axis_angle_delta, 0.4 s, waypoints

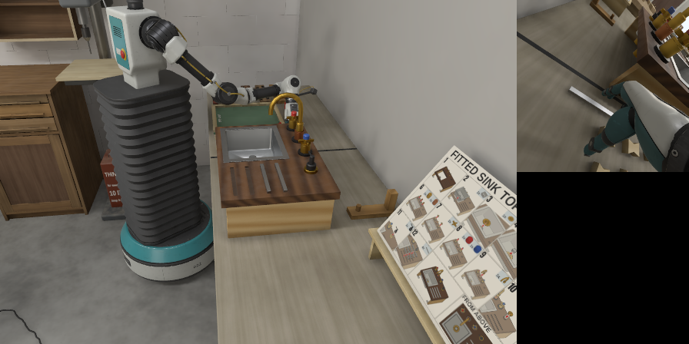R 453 -509 44, 0 0 -100, -57 -82 0, 96, tips 15 -12 123, 23 103 125, 7 106 126, -10 40 66, -22 39 60. Base. Camera -627 -1560 786, 53 65 -54, 78 -63 1

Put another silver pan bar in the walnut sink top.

position: -1.7 -2.5 2.2; rotation: 0.51 0.86 0.09 0.1; thumb: 0.0 0.1 0.1; index: 0.0 0.1 0.0; middle: 0.0 0.0 0.0; little: 0.0 0.0 0.0
base: 0.0 0.0 0.0
